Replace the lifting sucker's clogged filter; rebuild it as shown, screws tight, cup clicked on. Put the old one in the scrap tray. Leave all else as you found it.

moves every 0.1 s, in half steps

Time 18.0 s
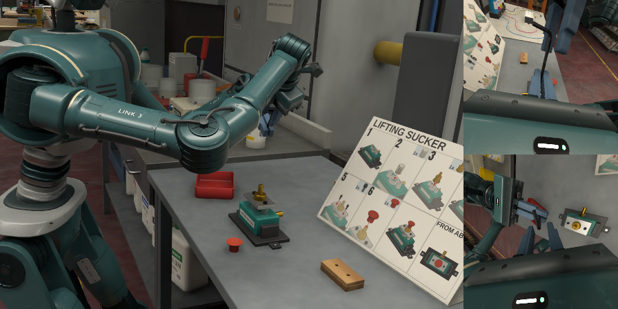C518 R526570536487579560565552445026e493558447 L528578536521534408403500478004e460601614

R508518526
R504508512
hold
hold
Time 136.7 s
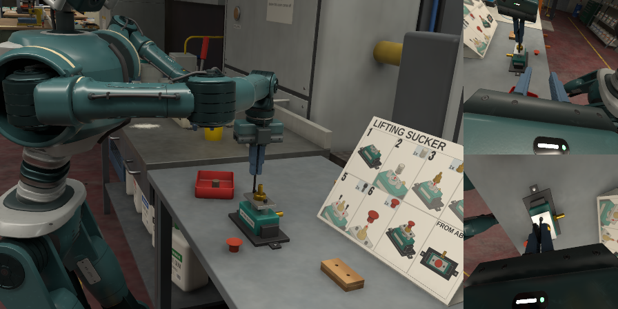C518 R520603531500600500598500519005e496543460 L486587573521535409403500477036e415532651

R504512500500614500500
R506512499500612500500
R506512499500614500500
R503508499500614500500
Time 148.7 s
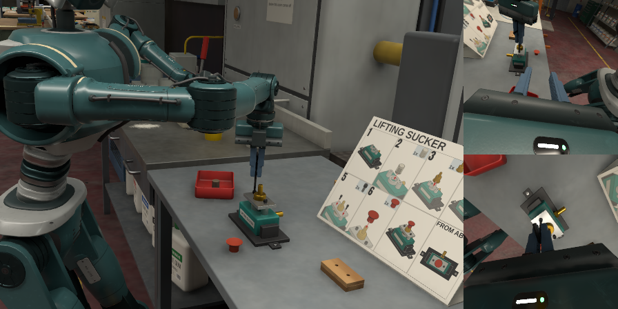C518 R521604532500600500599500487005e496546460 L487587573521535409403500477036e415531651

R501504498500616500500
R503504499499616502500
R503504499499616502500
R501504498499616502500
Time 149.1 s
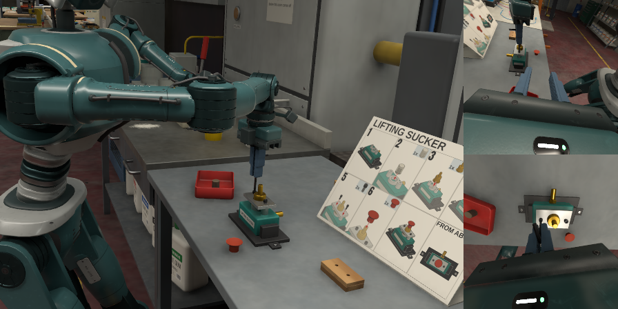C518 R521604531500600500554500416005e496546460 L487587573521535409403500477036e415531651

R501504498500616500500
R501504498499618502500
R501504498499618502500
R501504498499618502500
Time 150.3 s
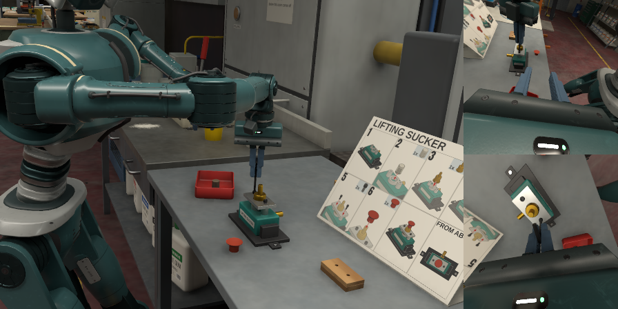C518 R521605531501600500400501504005e496543460 L487587573521535409403500477036e415531651

hold
R501502498500498500500
R500496500498482499500
R500488500498462499500
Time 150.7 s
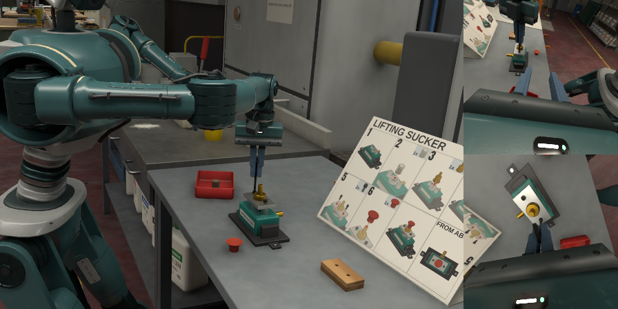C518 R521604531501600500400501495005e496544459 L487587573521535409403500477036e415531651

R503488499500430500500
R503494499501398498500
R500500500501384498500
R499500502500382500500
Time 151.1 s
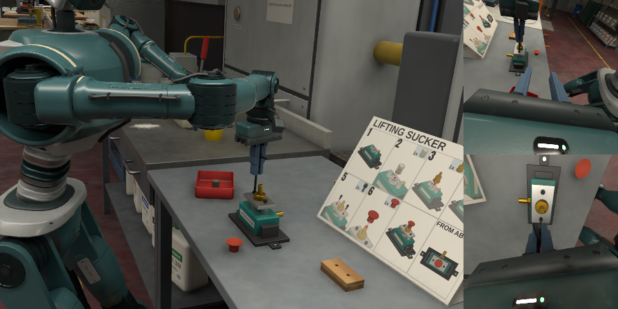C518 R521603531500600500431500428005e496544459 L487587573521535409403500477036e415531651

R501500503498382499500
R501500503501380498500
R500500500501380498500
R500500500501382498500
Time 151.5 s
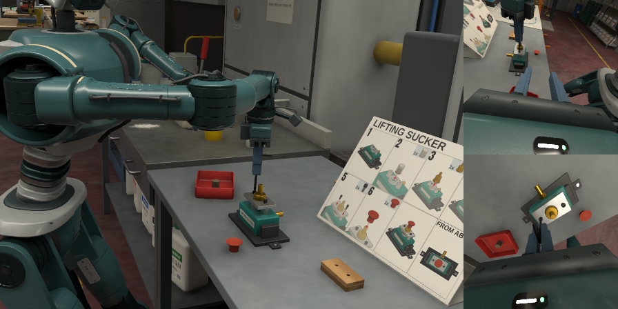C518 R521603531500600500514500401005e496544460 L487587573521535409403500477036e415531651

R500500500501382498500
R499500502501382498500
R500500500499380497500
R500500500498380499500
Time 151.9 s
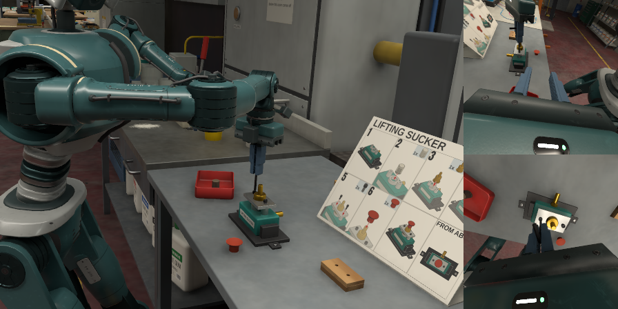C518 R521603531501600500586499450005e496545460 L487587573521535409403500477036e415531651

R499500502500380500500
R499500502500382500500
R498500499501382498500
R498500499501382498500
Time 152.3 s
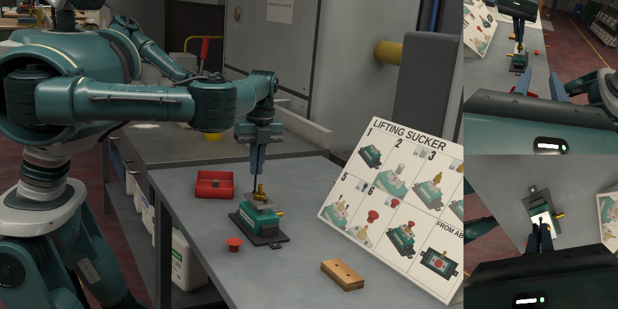C518 R521603532501600500593499537005e496545460 L487587573521535409403500477036e415531651

R498500499501382498500
R500500500500382500500
R501500498498382499500
R500500500499382497500
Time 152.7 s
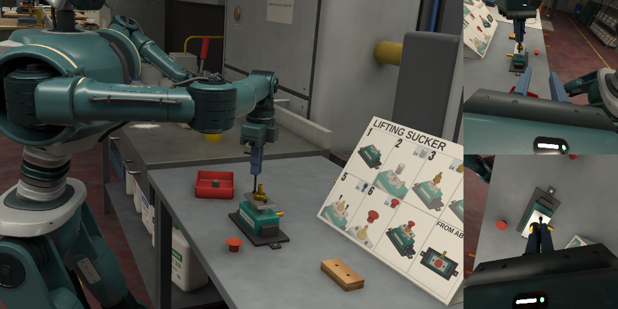C518 R520603531501600500529500596005e496546460 L487587573521535409403500477036e415531651

R498500499501382498500
R499502497500386500500
R501502498500410500500
R500502500500440500500
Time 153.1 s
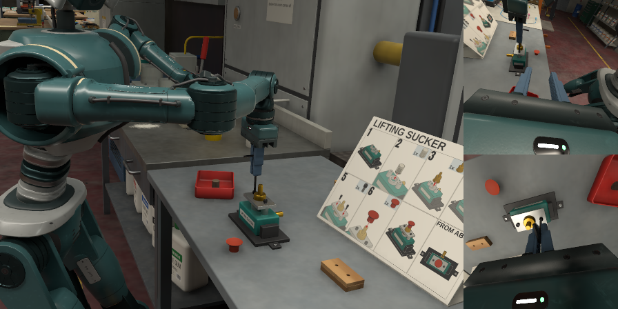C518 R520603531500600500457500590005e496546459 L487587573521535409403500477036e415531651

R500508500500470500500
R500512500
R500510500
R500504500498508499500
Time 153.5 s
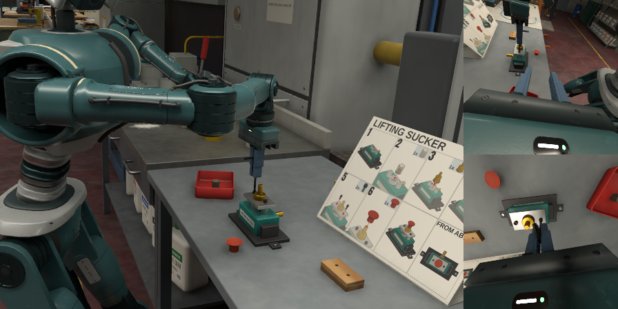C518 R520604531500600500450500587005e496547459 L487587573521535409403500477036e415531651

R500504500500550500500
R500504500499594502500
R500504500499614502500
R500504500499618502500
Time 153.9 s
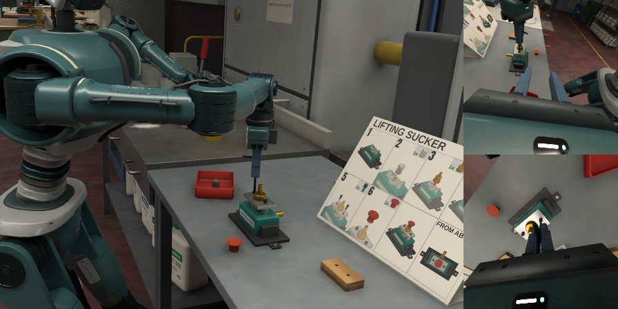C518 R520604531500600500515500599005e496547460 L487587573521535409403500477036e415531651

R500504500500618500500
R502504501500618500500
R503504499501618503500
R503504499501620503500
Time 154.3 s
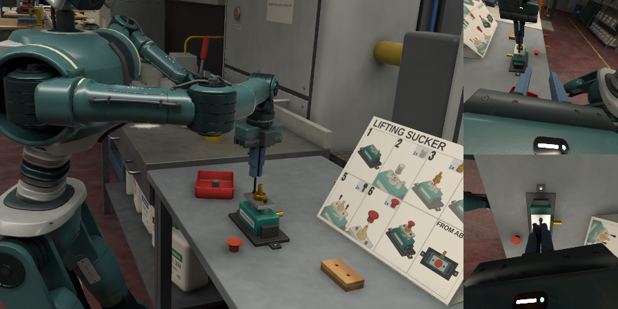C518 R521605532500600500586500552005e496547460 L487587573521535409403500477036e415531651

R501504498500618500500
R501504498498618499500
R503504499499618502500
R503504499499618502500
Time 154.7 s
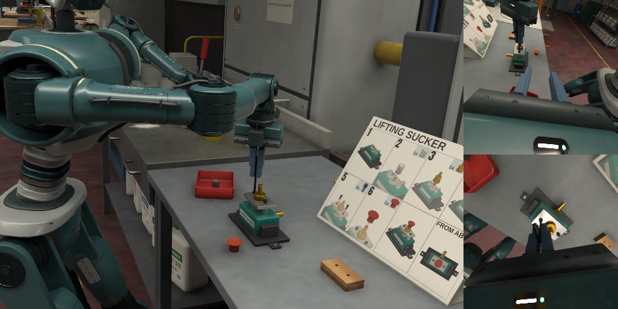C518 R521605532500600500594500466005e496547460 L487587573521535409403500477036e415531651

R501504498500618500500
R501504498500618500500
R501504498499620502500
R501504498499620502500e502494501
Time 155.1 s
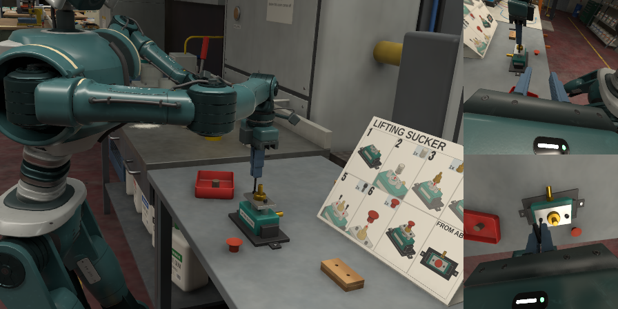C518 R521605531500600500534500406005e496547460 L487587573521535409403500477036e415531651

R501504498499618502500
R501504498499618502500
R501504498499618502500
R501504498499618502500
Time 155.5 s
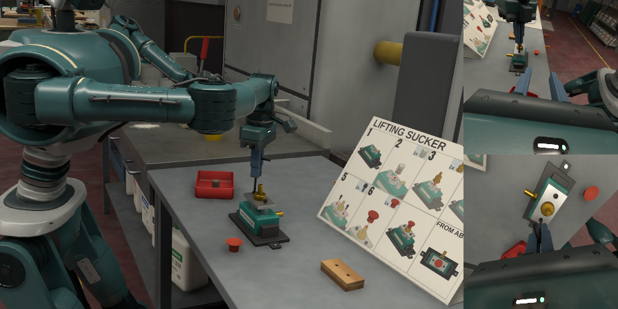C518 R521605531500600500450500414005e496546460 L487587573521535409403500477036e415531651

R501504498500618500500
R501504498500618500500
R501504498499618502500
R500504500499612502500
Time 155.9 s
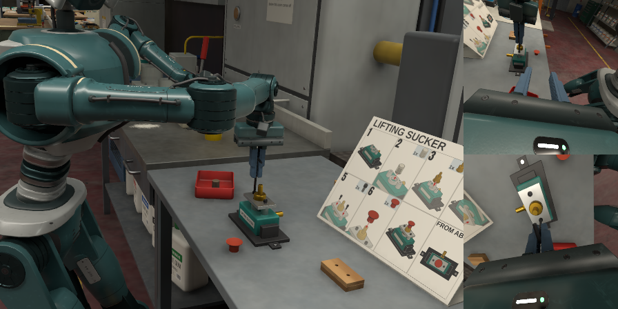C518 R521605531500600500401500483005e496546459 L487587573521535409403500477036e415531651

R500504500500572500500
hold
hold
hold
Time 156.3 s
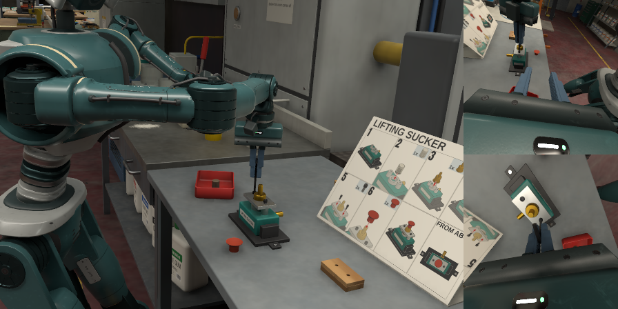C518 R521605531501600500400501503005e496546459 L487587573521535409403500477036e415531651

R501496498500486500500
R501488498500464500500
R501488498498428499500
R502494501498398499500
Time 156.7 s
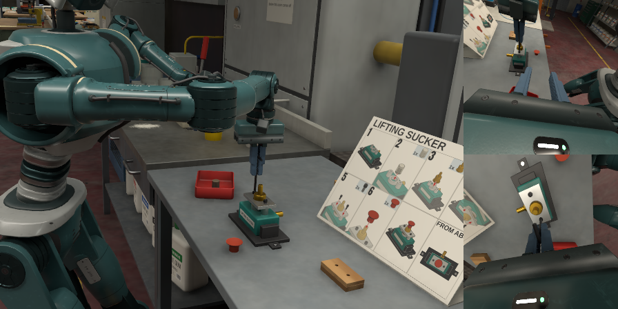C518 R521603531500600500407500464005e496545459 L487587573521535409403500477036e415531651

R501500503501384498500
R502500501501382498500
R500500500501382498500
R500500500501382498500
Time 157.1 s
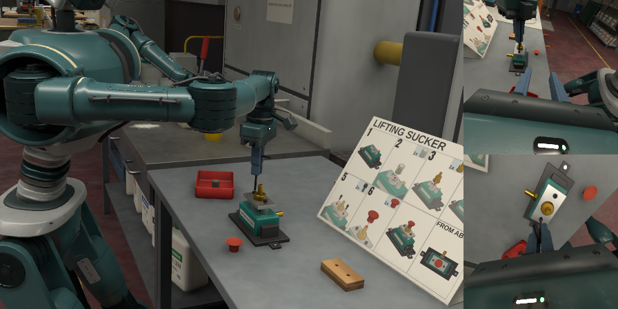C518 R521603531500600500470501405005e496545459 L487587573521535409403500477036e415531651

R499500502499380497500
R501500503499382497500
R499500502500382500500
R500502500500382500500
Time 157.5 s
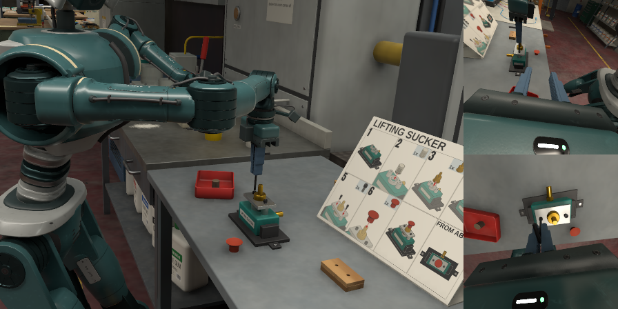C518 R521603531500600500556500417005e496546460 L487587573521535409403500477036e415531651

R500500500501380498500
R499500502501382498500
R500500500501382498500
R500500500499382497500
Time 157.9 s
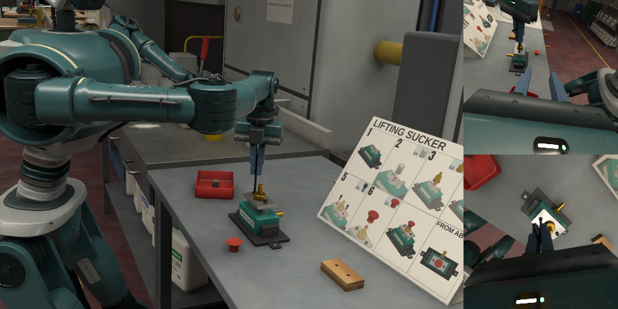C518 R521603532501600500600499492005e496546460 L487587573521535409403500477036e415531651

R498500499499380497500
R497500501500382500500
R500500500500384500500
R500502500500382500500
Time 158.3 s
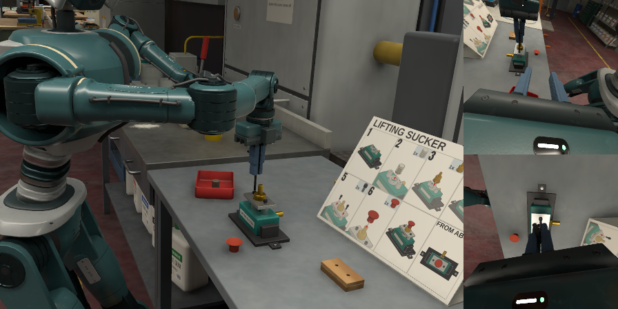C518 R521603532500600500568500573005e496546460 L487587573521535409403500477036e415531651

R498502499501380498500
R498500499501380498500
R501498498499382497500
R501500498498386499500
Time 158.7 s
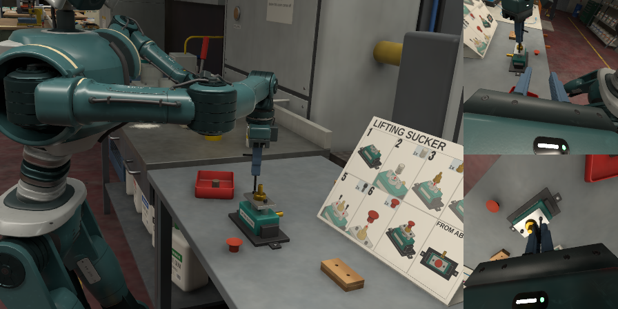C518 R520603531501600500485500599005e496546459 L487587573521535409403500477036e415531651

R500502500500412500500
R500504500500442500500
R500508500500470500500
R500512500500490500500
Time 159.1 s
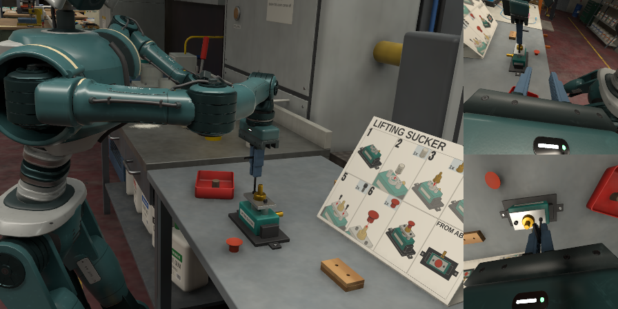C518 R520604531500600500450500586005e496547459 L487587573521535409403500477036e415531651

hold
R500504500500508500500
R500504500500548500500
R500504500500592500500
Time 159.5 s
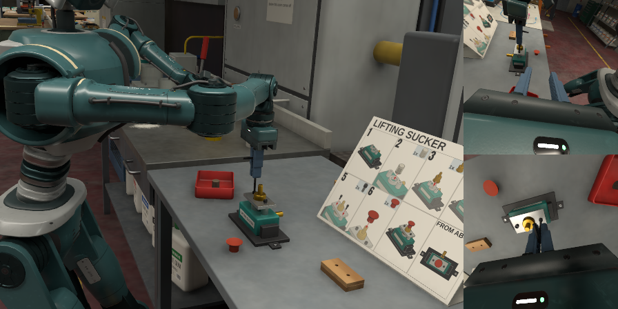C518 R520605531501600500472500596005e496547459 L487587573521535409403500477036e415531651

R500504500499614502500
R500504500499616502500
R500504500499618502500
R500504500500616500500
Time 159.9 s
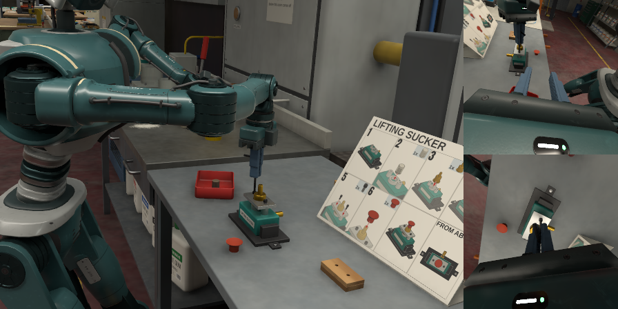C518 R520605532500600500545500589005e496547460 L487587573521535409403500477036e415531651

R500504500500618500500
R503504499502618501500
R503504499501618503500
R503504499499618502500
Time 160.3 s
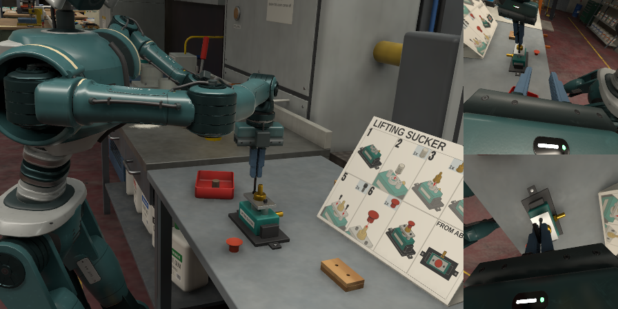C518 R521605532500600500599500512005e496547460 L487587573521535409403500477036e415531651

R501504498499618502500
R501504498500616500500
R501504498500616500500
R501504498499618502500
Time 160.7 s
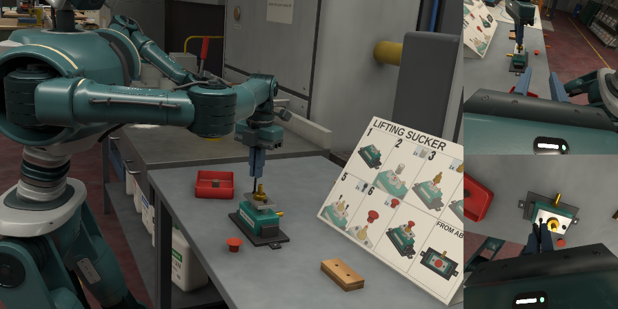C518 R521605531501600501573500432005e496548459 L487587573521535409403500477036e415531651

R501504498499618502500
R501504498499616502500
R501504498499618502500
R501504498499610502500
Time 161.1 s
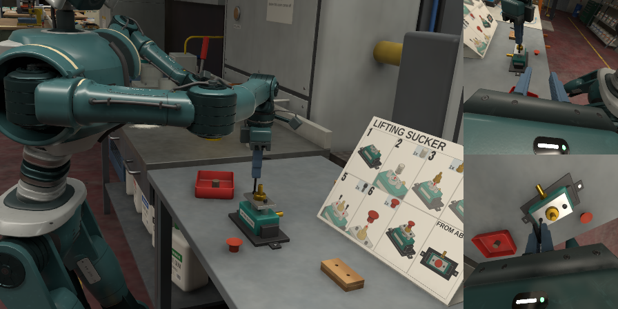C518 R521605531500600501496501400005e496548459 L487587573521535409403500477036e415531651

R501504498499570502500
hold
hold
hold
